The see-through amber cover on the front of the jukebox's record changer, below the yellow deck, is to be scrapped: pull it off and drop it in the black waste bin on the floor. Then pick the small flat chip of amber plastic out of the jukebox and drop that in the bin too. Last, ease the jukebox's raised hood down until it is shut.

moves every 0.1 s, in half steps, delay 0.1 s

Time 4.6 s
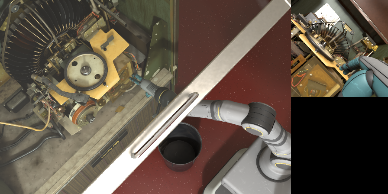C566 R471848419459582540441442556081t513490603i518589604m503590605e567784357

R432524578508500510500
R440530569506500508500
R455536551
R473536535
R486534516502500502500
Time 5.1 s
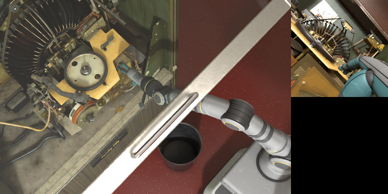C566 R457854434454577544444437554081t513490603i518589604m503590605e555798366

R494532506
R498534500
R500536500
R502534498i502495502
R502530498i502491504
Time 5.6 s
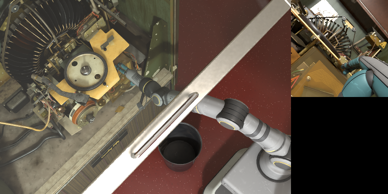C566 R456859436453575546446434553081t513490603i516596601m503590605e552802368

R504526498i502487506
R506522496i502483507
R508520492i502480508m500497501
R508518492i502477509m500495501
R506518492i501474509
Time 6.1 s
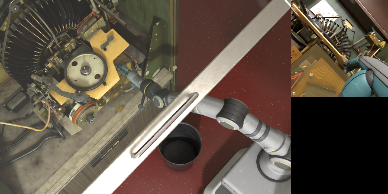C566 R456861435452574546447433552081t513489603i518601598m504593604e552802369

Ri501472510m499493501
Ri500470509
Ri500482505m500491502
Ri499482505m500491502
Rm500491502
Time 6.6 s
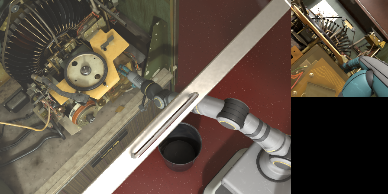C566 R457861434452575546447433552081t513489603i519591604m503593604e553802368

R500522498m500491502
R498526500m500490502
R498528500i499482504
R500530500m500489502
R502530498
R506530496i500481505
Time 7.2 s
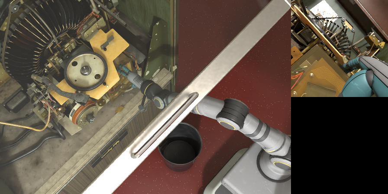C566 R457861435451574547447433552081t513490603i518591604m503592604e552802369

Ri500480505m501488502
R504528496m501486502
R500526500
Rm500492502
Ri499484503
Ri499485503
R500524500
R504506492498500496500i500486503m501493501
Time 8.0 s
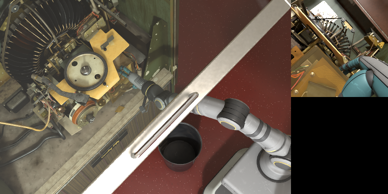C566 R458861434451574547447432551081t513490603i518587605m503589606e553802368

R512490484502500502500
R525494467512500512500
R539508453520500522500i500491502m501497500
R541530451527500527500i500498500m500504499
R533546461531500531500i500502500m499507499
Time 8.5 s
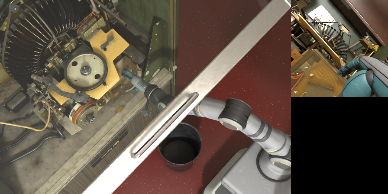C566 R461861429447568551451427547078t513490603i517577608m504582606e554799367

R514554482533500533500i500507498
R498552500531500531500i500511497
R482536518525500525500i500510497
R473518529516500516500
R469502533
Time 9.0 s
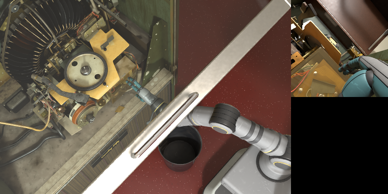C566 R463869426435542563470409530081t513490603i518586605m503589606e547812368

R471494533504500504500
R477494527i500501500
R482494520
R486498514
R490498510
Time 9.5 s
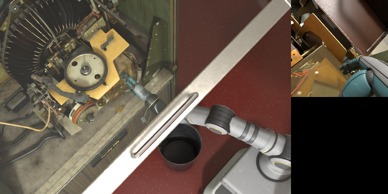C566 R457869432434537565473407526081t513490603i518590604m503589605e545820370

R492502510m501502500
hold
Rm501505500
hold
Rm501505500
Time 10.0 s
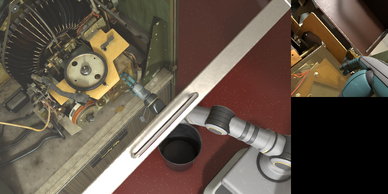C566 R456869433433536565474407525081t513489603i518589604m503587605e544821371

Rm501506501
R494500506
R496496506m501507501
R496492504m501507500
R496488506m501508499
R496488506m501510499
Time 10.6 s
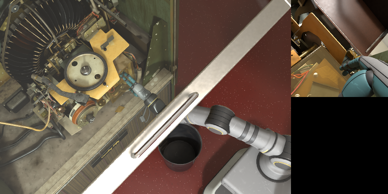C566 R457868432433536565474407525081t513489603i518589604m504585606e544821370

R496490506m501511498
R508502494m501512498
R533526467m500513498
R551530451498498498500m500512498
R543500459m500501499
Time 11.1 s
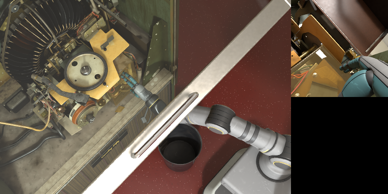C566 R459869430434537565474407526081t513489603i518589604m504596604e545819370

R516462488m500497500
R486446516m500495501
R473452529m499496501
R471466531m499496501
R479478522m500497500
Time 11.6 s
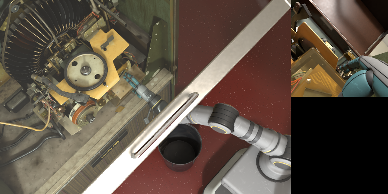C566 R460863429433537564473407526081t513488603i518589604m503593605e547812368

R488488514m500498500
hold
hold
Rt500501500
hold
Rt500502500
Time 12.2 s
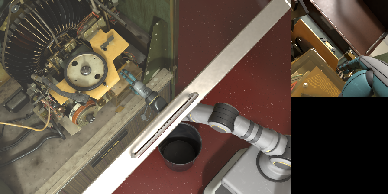C566 R458861431433537564473407526081t513489603i518589604m503590605e547813369

R504488498492500492500
R508474494482500480500
R508476494471500473500t500501501
R506492496467500467500
R504510500467500467500t500501500
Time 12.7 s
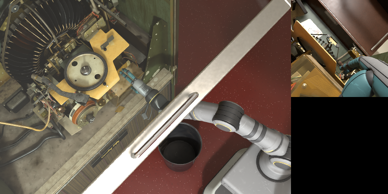C566 R459859430438551560463414535081t513489603i518589604m503590605e550806368

R502518502467500467500
R498520504467500467500
R492522508467500467500t500501500
R492516508475500475500t500502500
Rt500503501
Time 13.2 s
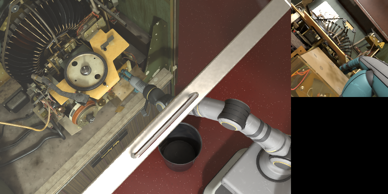C566 R459864430454576545445436553081t513490603i518589604m503590605e553800367

hold
Rt500503501
Rt501504501
hold
Rt500506502i500497501m500496500
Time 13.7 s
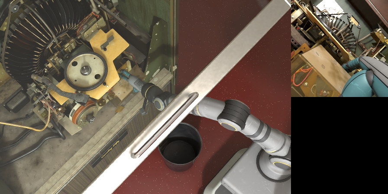C566 R458864431457580542442440556081t513493604i518589604m503590605e553800367

Rt500503501i500495501m500494500
hold
Rt500501500i500499500m500494500
Ri500501500m500494500
Rm500494500
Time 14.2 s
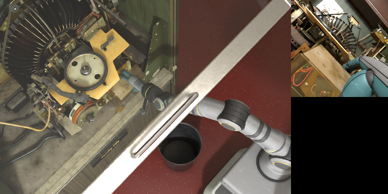C566 R458864431457580542442440556077t513494604i517585605m503583605e553800367

Rt500501500m500495500
Rm500495500
Rm500495500
Rm500495500
Rm500495500
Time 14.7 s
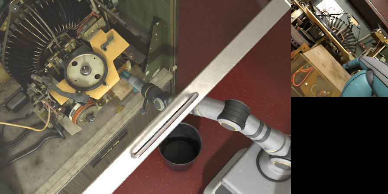C566 R458864431457580542443440555074t513494604i518586605m504574605e553800367

Rm500495500
Rm500495500
Rm500495500
Rm500498500
Rt500514502i500493502m500498500
Rt500526502i500485503m500496499
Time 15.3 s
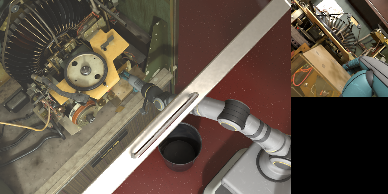C566 R458864431457580542443440555071t513494604i518586605m504568605e553800367

Rt501533500i500481502m500492498
hold
Rt502532499
Ri499488501
hold
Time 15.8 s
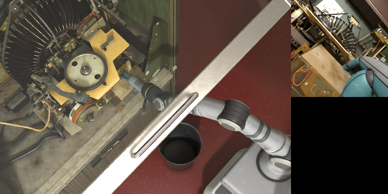C566 R458865431457580542442440556063t513497605i518578606m504565604e553800367

hold
R506500496
R514504488
R522506480
R529510469
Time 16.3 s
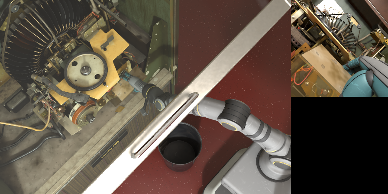C566 R459865430457580542443440555063t513497605i517579606m503565604e554800366

R537512455
R543514439
R548510423
R550504415
R538500433
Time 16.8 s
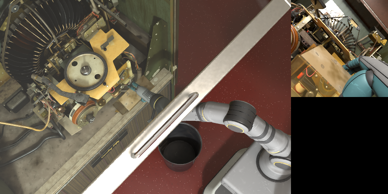C566 R468868418457580542443440555063t513497605i517579606m503565604e557794363

hold
Rm500495500
hold
hold
R520498484498500498500
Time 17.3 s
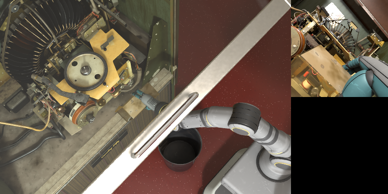C566 R471868411457580542443440555063t513497605i517579606m503566605e560790359

R539498463494500494500
R565498439492498490500
R582500424490498488500
R592516424488498486500
R597538436486498484500
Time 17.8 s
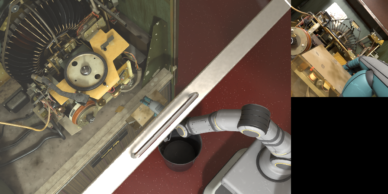C566 R482868401460584538439445558063t513497605i517579606m503566605e565785356

R585568464486498484500
R572594492486498486500
R556610519488500488500
R547618533490500488500
R541620541490500488500
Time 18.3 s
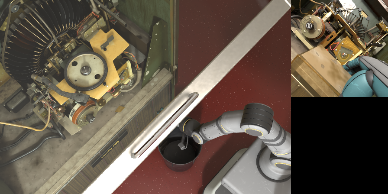C566 R498885396469590529434457561063t513497605i517579606m503566605e567783356

R539620543490498490500
R539620543490498490500
R539618541490498490500
R539620539492500490500
R537620537492500490500
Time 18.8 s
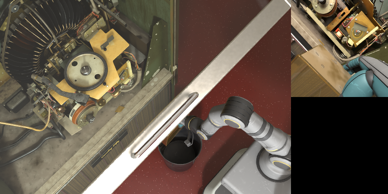C566 R505908404475594523431466563063t513497605i517579606m503566605e556798368

R535624535492500492500
R531624529492498494500
R527620523494498494500
R522616517
R518610512498500496500
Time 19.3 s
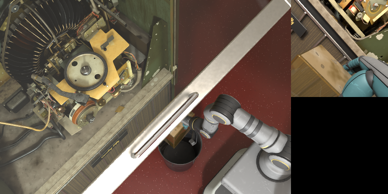C566 R512937411480596518428474564063t513497605i517579606m503566605e550819379

R514610508498500498500
R510608504498500498500
R508608500
R508608498
R506608496
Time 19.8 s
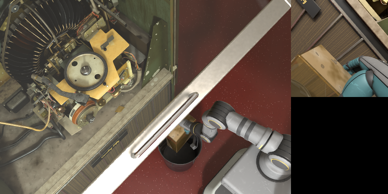C566 R515958412482597516428476565063t513497605i517579606m503566605e549841382

R506608496t501530499i500488502m500495500
R506606494
R506594494
R506576496
R504546498
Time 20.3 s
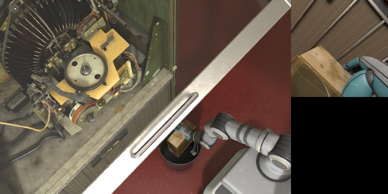C566 R516982411482597516428476565064t513497605i518582606m503566605e554864380

R502522500
hold
hold
hold
hold
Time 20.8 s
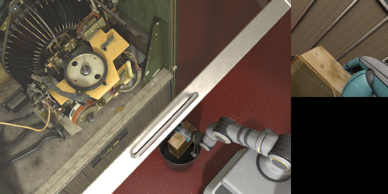C566 R516987411482597516428476565064t513497605i518582606m503566605e557871378

hold
R498498500
hold
hold
hold
Rt501522501i500489502m500496500
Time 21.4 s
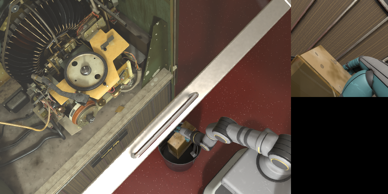C566 R516987411482597516428476565064t513497605i518582606m503566605e557871378

R500498500t500507501i500496501m500499500
Rt500499500i500501500m500501500
Rm500501500
Rt500500501i500501500m500502500
Rt500499500i500502499m500503500
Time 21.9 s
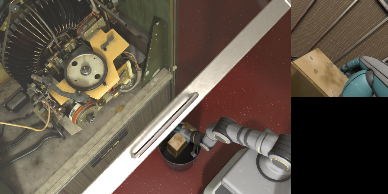C566 R516987411482597516428476565068t513495604i518583606m503568605e557871378

Rt500495499i500503499m500508500
Rt500495498i500504499m500518499
Rt500495499m500524498
Rt500498499i500504498m500514499
Ri500503499m500504500
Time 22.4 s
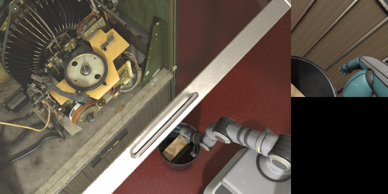C566 R516987411482597516428476565081t513489603i518587605m503590605e556871378

hold
hold
hold
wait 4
Ri499500500m500494500
Ri498500500m500472495
